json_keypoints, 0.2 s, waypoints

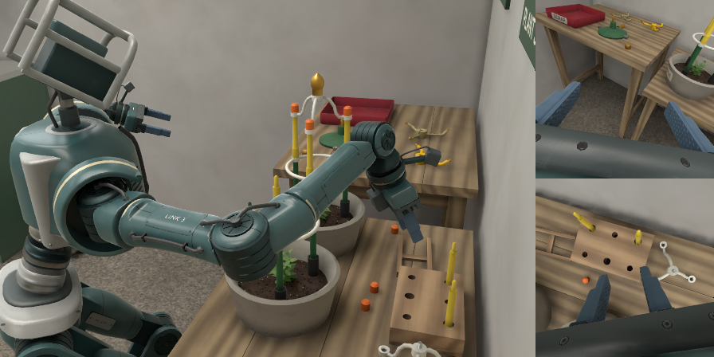R 566 -438 261, 39 -10 -91, -24 -97 0, 40. L 319 401 265, 91 -23 -35, -28 -96 -9, 110. Base. Camera -28 -1110 776, 37 83 -42, 90 -43 -4
{"right": {"points": [519.3, -426.3, 370.7, 573.7, -409.2, 260.9, 559.2, -467.2, 261.0]}, "left": {"points": [210.6, 428.5, 307.3, 301.4, 338.6, 259.5, 337.4, 463.0, 270.7]}, "base": [0.0, 0.0, 0.000]}

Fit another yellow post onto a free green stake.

{"right": {"points": [529.9, -444.7, 322.1, 585.4, -428.4, 212.8, 570.8, -486.4, 213.1]}, "left": {"points": [210.7, 428.5, 307.3, 301.6, 338.6, 259.4, 337.6, 463.1, 270.6]}, "base": [0.2, 0.2, 0.000]}
